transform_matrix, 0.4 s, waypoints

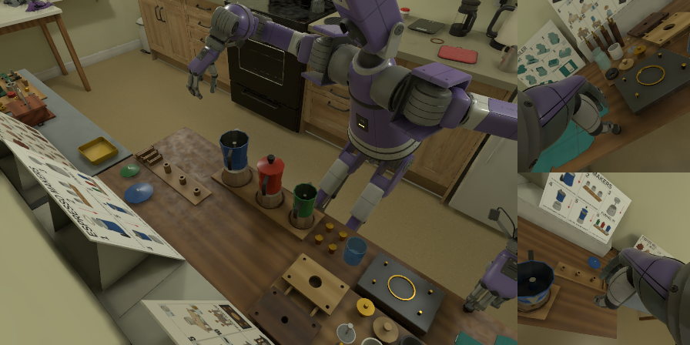R 459 -340 305, 0 0 -100, 100 0 0, 34, tips 15 23 124, 23 72 126, 6 72 125, -10 40 66. L 238 555 93, 0 -1 -100, -98 -19 0, 29, tips 15 -26 124, 23 -70 125, 6 -70 125, -10 -40 65. Base. Camera 865 512 832, -42 -58 -70, -81 59 0
right matrix: -0.004 1.000 -0.005 0.459 1.000 0.004 -0.001 -0.340 -0.001 -0.005 -1.000 0.305; gripper: 0.034; thumb: 0.015 0.023 0.124; index: 0.023 0.072 0.126; middle: 0.006 0.072 0.125; ring: -0.010 0.040 0.066
left matrix: 0.194 -0.981 0.004 0.238 -0.981 -0.194 -0.007 0.555 0.008 -0.003 -1.000 0.093; gripper: 0.029; thumb: 0.015 -0.026 0.124; index: 0.023 -0.070 0.125; middle: 0.006 -0.070 0.125; ring: -0.010 -0.040 0.065
base: 0.000 0.000 0.000

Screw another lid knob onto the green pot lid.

right matrix: -0.002 1.000 -0.004 0.459 1.000 0.002 -0.004 -0.340 -0.004 -0.004 -1.000 0.305; thumb: 0.014 0.022 0.124; ring: -0.010 0.041 0.065
left matrix: 0.194 -0.981 0.002 0.228 -0.981 -0.194 -0.005 0.564 0.005 -0.001 -1.000 0.083; gripper: 0.033; thumb: 0.015 -0.023 0.124; index: 0.023 -0.071 0.126; middle: 0.006 -0.071 0.125; ring: -0.010 -0.040 0.066
